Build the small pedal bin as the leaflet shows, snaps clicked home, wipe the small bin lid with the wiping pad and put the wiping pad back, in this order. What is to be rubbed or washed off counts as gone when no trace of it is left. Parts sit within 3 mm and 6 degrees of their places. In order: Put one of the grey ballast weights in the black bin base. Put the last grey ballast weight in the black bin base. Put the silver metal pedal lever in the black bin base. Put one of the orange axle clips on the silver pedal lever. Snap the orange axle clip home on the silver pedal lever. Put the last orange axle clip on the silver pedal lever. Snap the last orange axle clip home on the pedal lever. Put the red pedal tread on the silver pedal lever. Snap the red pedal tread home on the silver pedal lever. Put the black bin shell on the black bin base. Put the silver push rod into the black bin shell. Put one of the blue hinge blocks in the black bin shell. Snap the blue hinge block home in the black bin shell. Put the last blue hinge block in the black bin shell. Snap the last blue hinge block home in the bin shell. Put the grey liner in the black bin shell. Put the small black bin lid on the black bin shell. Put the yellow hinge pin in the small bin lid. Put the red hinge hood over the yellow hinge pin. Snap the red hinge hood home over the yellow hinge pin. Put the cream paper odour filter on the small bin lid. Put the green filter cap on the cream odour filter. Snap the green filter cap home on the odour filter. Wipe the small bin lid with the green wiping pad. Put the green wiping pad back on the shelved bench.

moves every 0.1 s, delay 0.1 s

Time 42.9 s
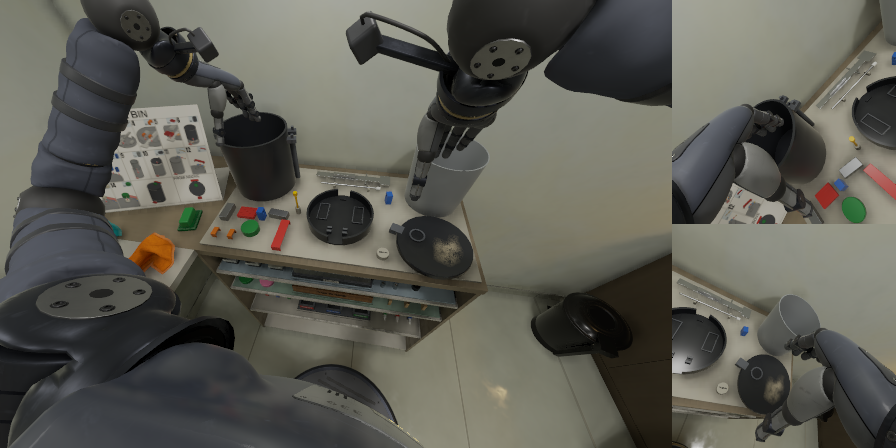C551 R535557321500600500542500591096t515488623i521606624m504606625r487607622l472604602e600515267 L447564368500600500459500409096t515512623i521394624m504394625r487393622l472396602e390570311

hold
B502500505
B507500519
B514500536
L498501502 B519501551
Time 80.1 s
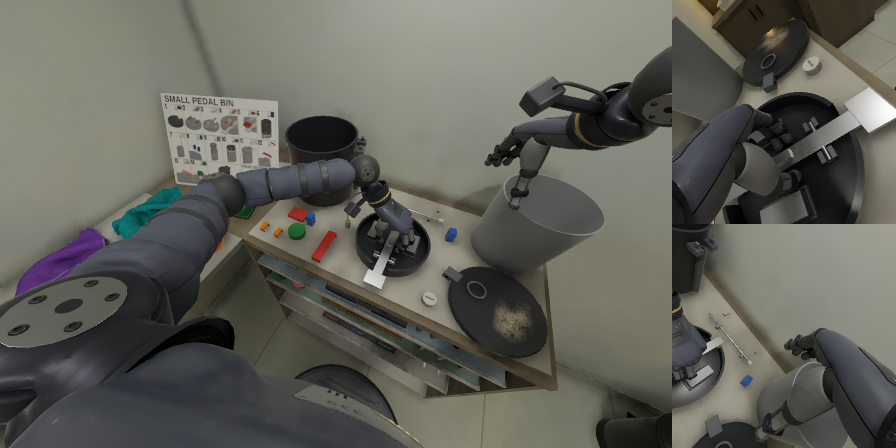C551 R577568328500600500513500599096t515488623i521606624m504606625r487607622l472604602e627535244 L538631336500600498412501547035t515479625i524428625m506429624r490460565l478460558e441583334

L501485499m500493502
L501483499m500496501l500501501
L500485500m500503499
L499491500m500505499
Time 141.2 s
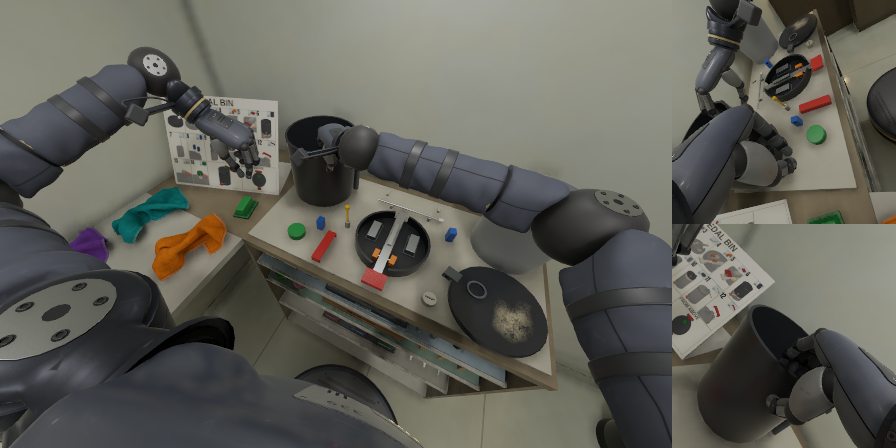C551 R495589375488591540474458587037t515521624i521572625m504573625r487573622l472575609e576556290 L447586356500600500401500513000t515462624i516444626m507457574r490460566l478460559e380554300

Ri500495500m500495500r500495500l500495500
Rt500503500i500494500m500495500r500495500l500495500
Rt500503500i500494500m500495500r500495500l500495500
Rt500503500i500494500m500495500r500495500l500495500
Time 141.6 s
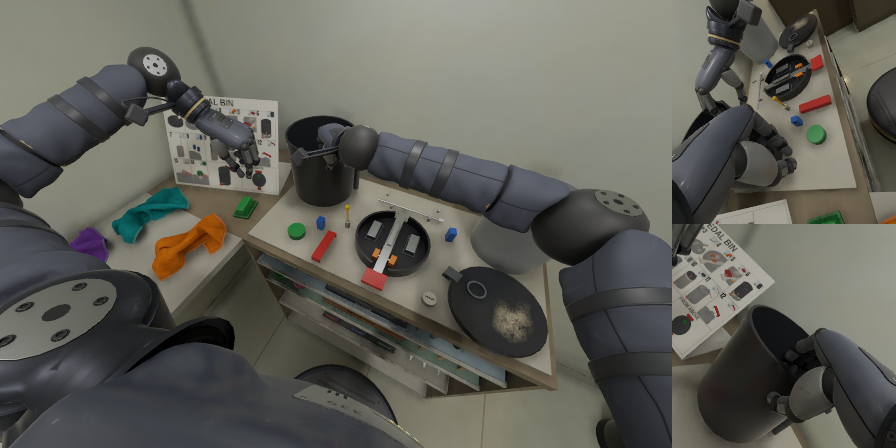C551 R495589375488591540474458587028t515524624i521566626m504567625r487567622l472569609e576556290 L447586356500600500401500513000t515462624i516444626m507457574r490460566l478460559e380554300

Rt500504500i500494500m500495500r500495500l500495500
Rt500504500i500494500m500495500r500495500l500494500
Rt500504500i500494500m500495500r500495500l501500500
Rt500504500i500494500m500495500r500495500
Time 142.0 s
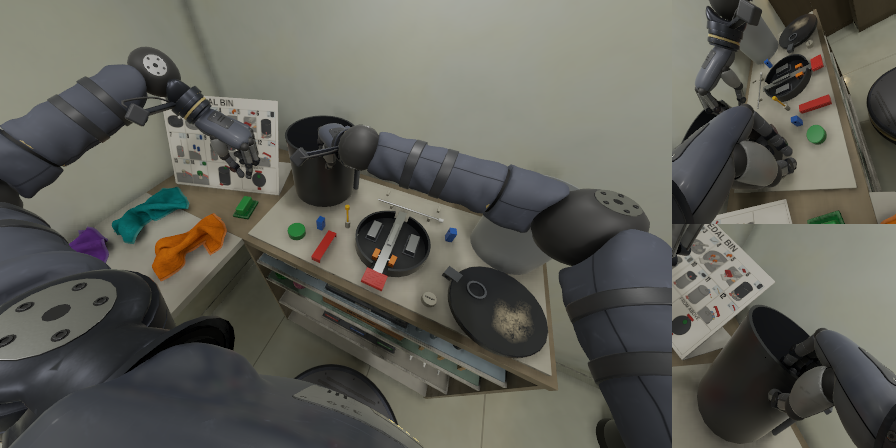C551 R495589375488591540474458587017t515528624i521558626m504561625r487561622l472564610e576556290 L447586356500600500401500513000t515462624i516444626m507457574r490460566l478460559e380554299

Rt500504500i500494500m500495500r500495500
Rt500504500i500499499m500495500r500495500
Rt500504500i500499499m500495500r500495500l499500500
Rt500504500m500495500r500495500
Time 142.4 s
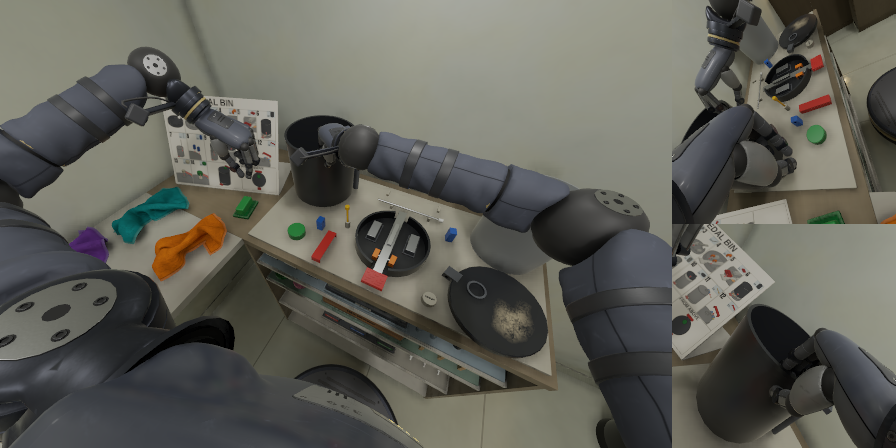C551 R495589375488591540474458587007t515533624i521555626m504555625r487556622l473566609e576556290 L447586356500600500401500513000t515462624i516444626m507457574r490460566l478460559e380554300

Rt500504500m500496500r500499500
Rt499504500m500499500r500500499
Rt499504500
Rt501516494i500491497m501494497r501496498l501498500
R500498499t504532483i499481491m501488493r501494498
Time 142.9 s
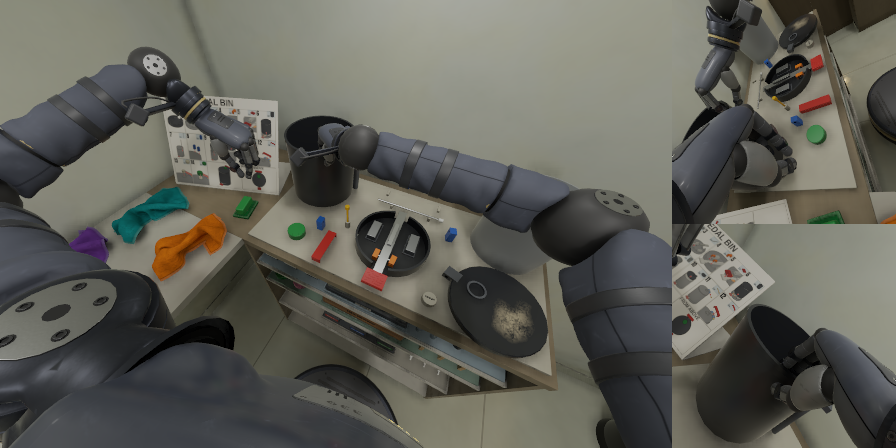C551 R495589375488591540474458587002t515537625i521555626m504553626r487555622l472566609e576556290 L447586356500600500401500513000t515462624i516444626m507457574r490460566l478460559e380554300

R500489499t507543472i498474486m501484491r501492497l501496499e501491500
R500479500t505536479i499479489m501487493r501495498e500486500
R500475499t505532482i500480490r501495498e501484499
R501476499t505536478i499477488m501487492r501495498l500499500
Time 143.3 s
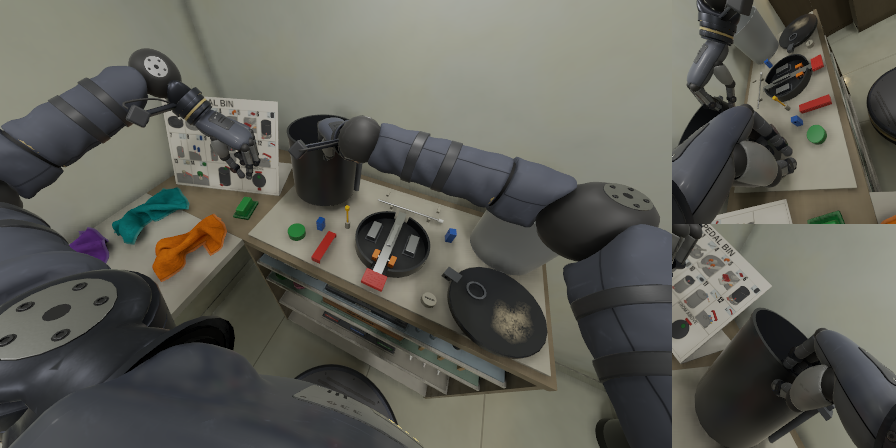C551 R494584375488591540474459587000t516540623i520554625m504551625r488552621l473562609e575554290 L447586356500600500401500513000t515462624i516444626m507457574r490460566l478460559e380554299

R501485500502500500500t505539474i499474486m501486491
Rt505540474i498475486m502486492l500499500
hold
R500498499l500499500
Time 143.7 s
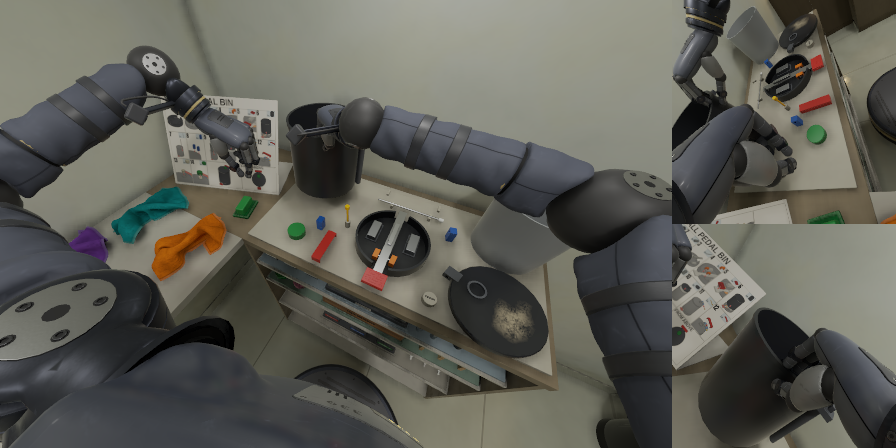C551 R495579375488591540474458587000t517541623i521554625m505551625r488551621l473561609e575549290 L447585356500600500401500513000t515462624i516444626m507457574r490460566l478460559e380554299

hold
R500498499
R500498499
hold
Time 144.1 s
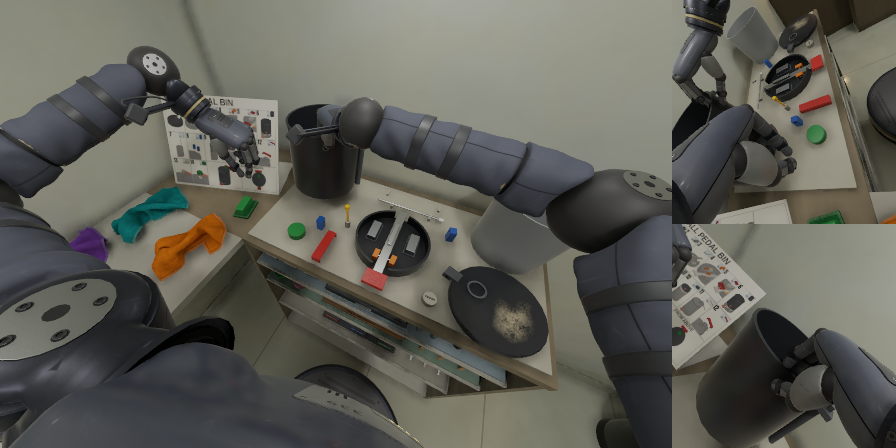C551 R495579375488591540474458587000t517540623i521554625m505550625r488551621l473561609e576549290 L447585356500600500401500513000t515462624i516444626m507457574r490460566l478460559e380554300

hold
R508486495502495500500
R516474491502489500500t504539475l501498500
R523465488502485500500
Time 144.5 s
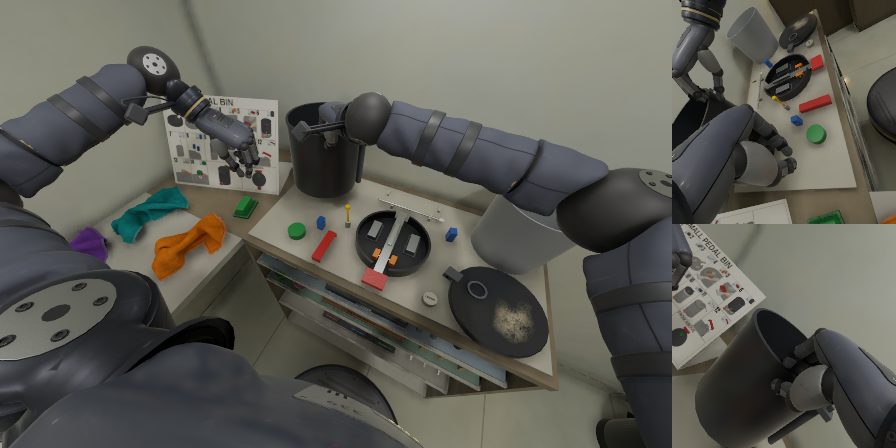C551 R498573373485591540467458584000t517540623i521554625m505550625r488551621l473561609e581546288 L447585356500600500401500513000t515462624i516444626m507457574r490460566l478460559e380554299

R526461486502482500500
R527461486502481500500
R527465485502482501500
R530471484501482501500
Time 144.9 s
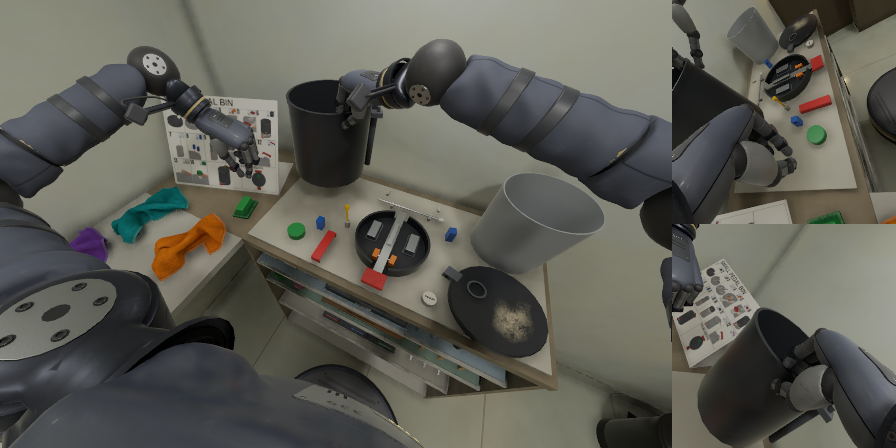C551 R507559368476590536448457574000t517540623i521554625m505550625r488551621l474560609e591541283 L447585356500600500401500513000t515462624i516444626m507457574r490460566l478460559e380554300

R533476483501481500500
R537482481501481500500
R539488480501481500500
R541494479502481501500t503539475m501486491r500497499l500498500
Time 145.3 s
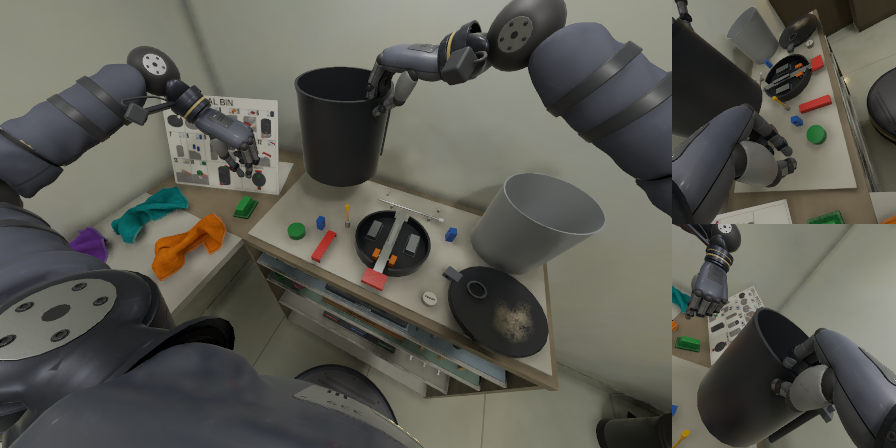C551 R522550359467590529430457556000t517540623i521554625m505550625r488551621l474560609e602544277 L447585356500600500401500513000t515462624i516444626m507457574r490460566l478460559e380554299

R542499478501481501500e517517488 L502499499t500504500i499496500
R542503478501482500500 L513495497t500511500i499489500
R540507478501482500500 L525490495
R538514480500481501500 L536484493
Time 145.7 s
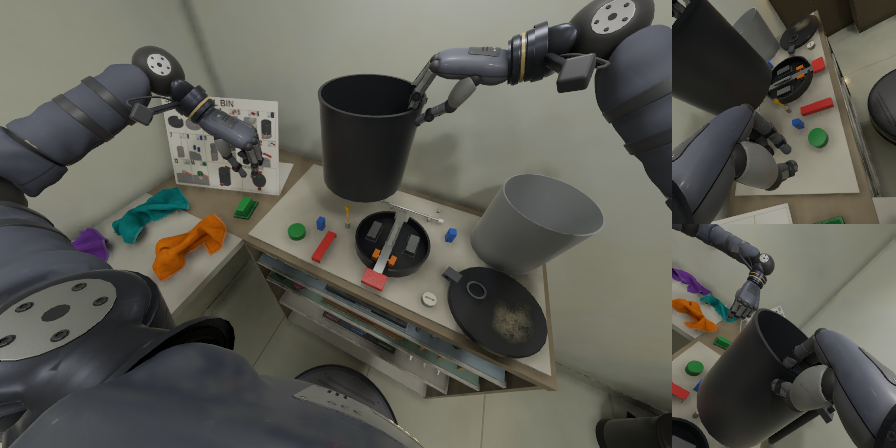C551 R540551350461590520417456534000t517540623i521554625m503550625r488551621l473559609e610552272 L451585355500600500401500513005t515468624i516439626m507457574r490460566l478460559e381554301

R537519482500481501500t503539475l501498499 L542482492
R534525483501481501500 L544481491
R531529483501481500500e501513498 L544481491e521500528
R529533484500481500500e499511500 L544481491e524497528
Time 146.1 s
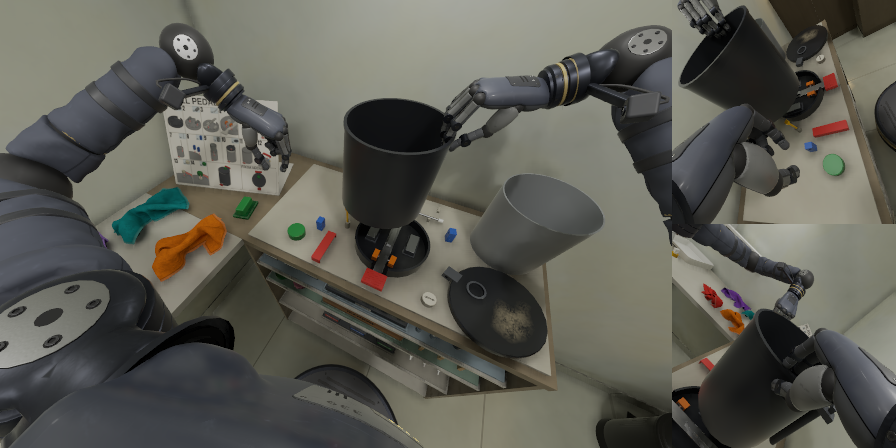C551 R555560341457590510411456509000t517540623i521554625m503550625r488550621l474558609e612560269 L469576351499600500401499513012t515473624i515434626m507457574r490460566l478460559e388556310

R526536485500482501500e498512501 L544481490e527497528
R518534490500487501500 L544481491e530495527
R510529495500493500500 L544481491
R503516497t502539475i498475486l500499500 L544481491
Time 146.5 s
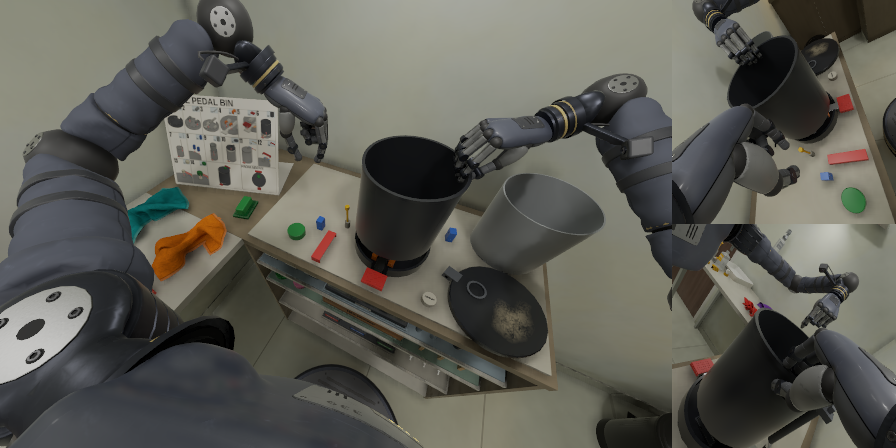C551 R565575336456590500411456489000t517540623i521554625m503550625r488550621l474558609e612564268 L489568348499600500401499513013t515473624i515434626m507457574r490460566l478460559e400554322

R500505498 L544481491
R500499499 L544482490
R500498499500500502500 L542486490
L530500494
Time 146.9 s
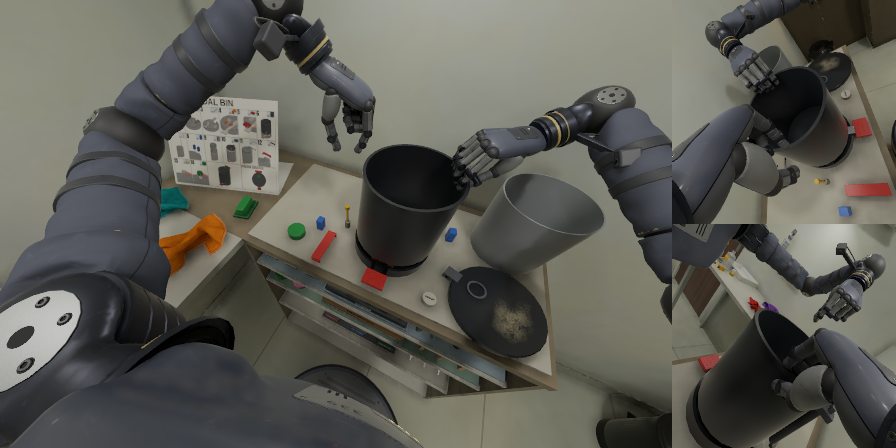C551 R565578336457590500411457488000t517540623i521554625m503550625r488550621l473559609e612566268 L509560343499600500401499513013t515473624i515434626m507457574r490460566l478460559e417551333

R500499500 L516512497
L505511498
R498498500500500501500
R499498499t501538476l501498499 L499500499500500500500
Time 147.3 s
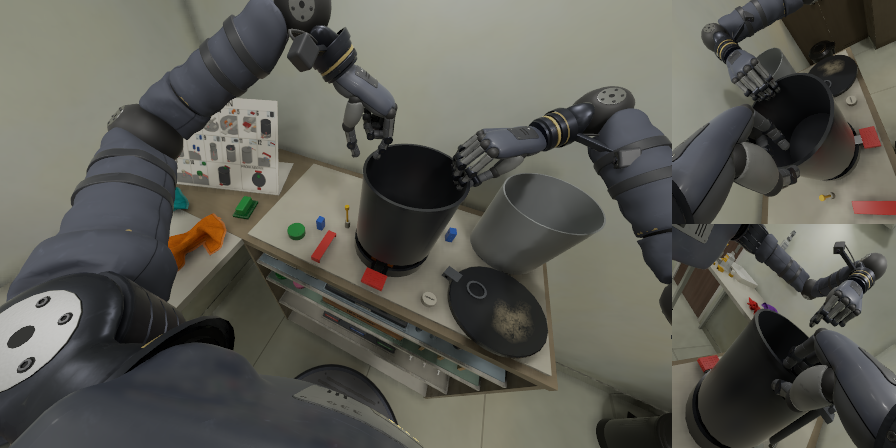C551 R565578336456590499411456488000t517540623i521554625m503550625r488550621l473559609e612567268 L515563342499600500401499513013t515473624i515434626m507457574r490460566l478460559e424551335

hold
hold
hold
R499503500499498501500
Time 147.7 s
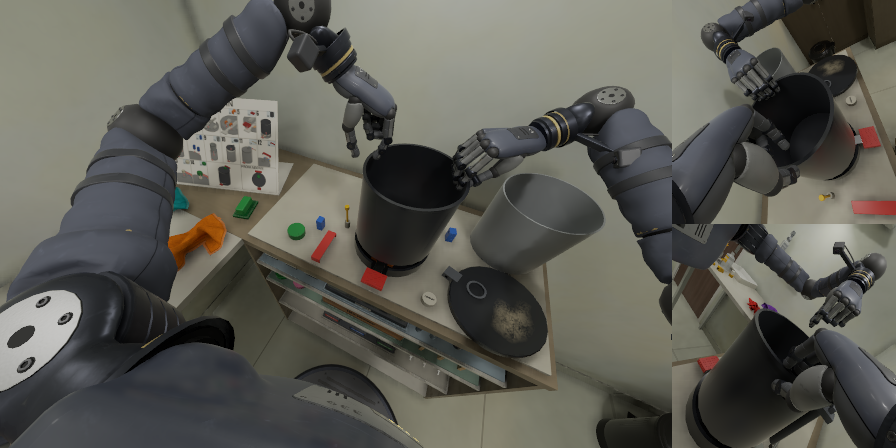C551 R565577336456590499411456488000t516540623i521554625m503550625r488550621l474558608e611567268 L515563342499600500401499513013t515473624i515434626m507457574r490460566l478460559e423551335

R498507500498497501500r500498500l500499500
R499508500499498501500
R500506500 L500502500
R500504500 L500510499
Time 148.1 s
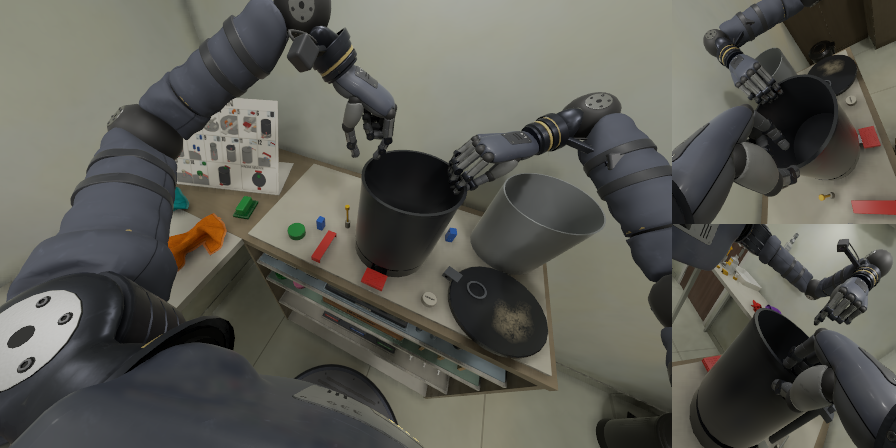C551 R565581336456590496411456486000t516540623i521554625m503550625r488551622l473559609e610567269 L515563342499600500401499513013t515473624i515434626m507457574r490460566l478460559e423551335

R500503499 L499518499e494506498
L498523500e491507497
L498524500
R500499500i498474486r500497499l500498499 L499521499500500499500
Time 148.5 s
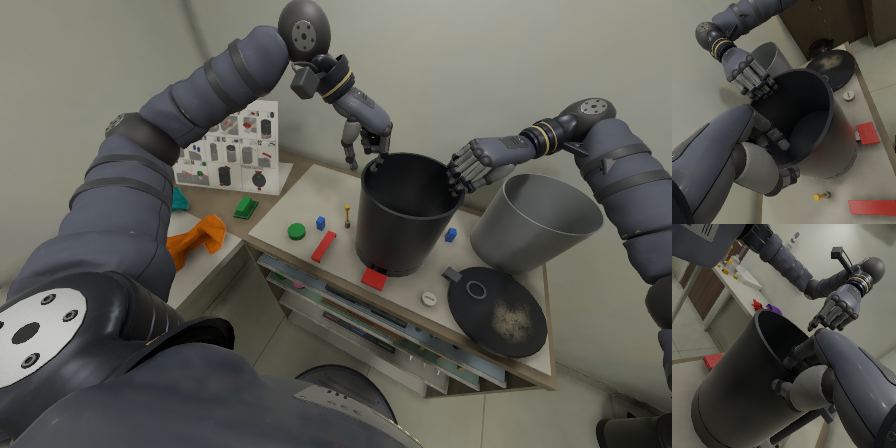C551 R565582336456590496411456486000t516540623i521554625m503550625r488550622l473558609e610568269 L515571342499600500401499513013t515473624i515434626m507457574r490460566l478460559e421554335

L500517500
L500514500
L500512499
L500507499
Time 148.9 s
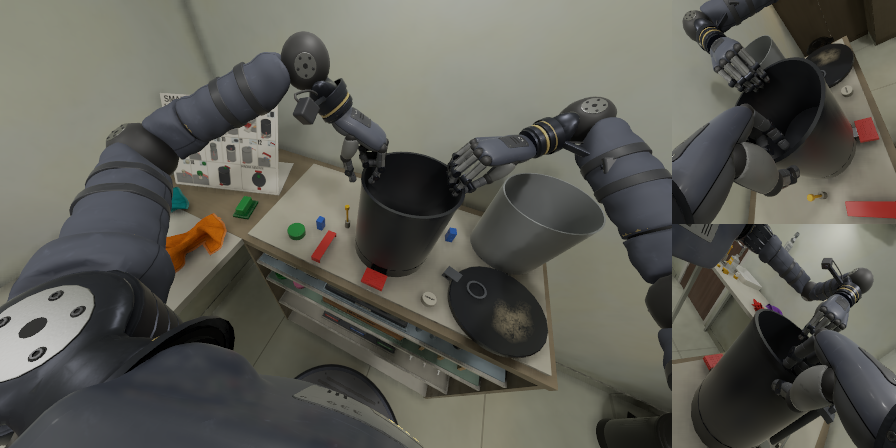C551 R565582336456590496411456486000t516540623i521554625m503550625r487550622l473558608e610568269 L515579342500600500401500513013t515473624i515434626m507457574r490460566l478460559e419558333

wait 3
Rt500538477r501497499
hold
R499500500
hold
hold
Rt499537478i498475486 Lt500495500i500506500
Rt499534480i498476487m502487492 Lt500494500
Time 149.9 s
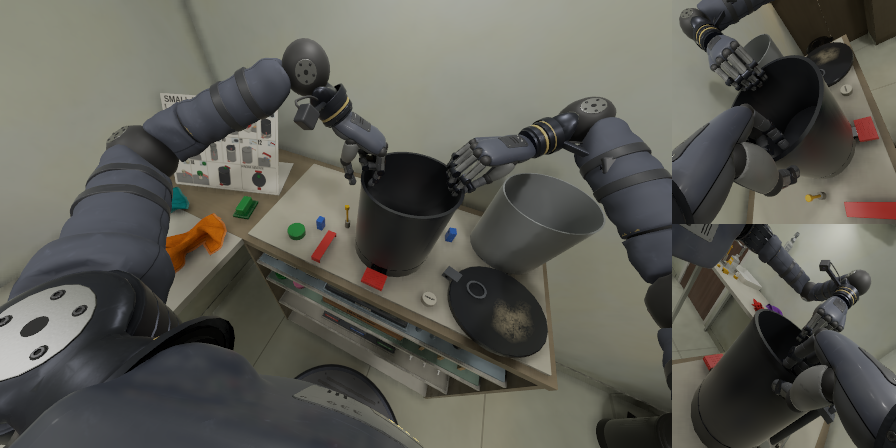C551 R565582336456590496411456486000t516540623i521554625m503550625r488550622l473558608e610568270 L515580342500600500401500513013t515473624i515434626m507457574r490460566l478460559e418559333

Rt498533482i498477488m502488493 Li500507500
Rt497532483i498478489 Lt500495500i501507500
R500500499t497531483i498479489m500490494r500498499l500499500 Lt500496500i501507500
Rt497531484m499492496 Lt500496500i501507499
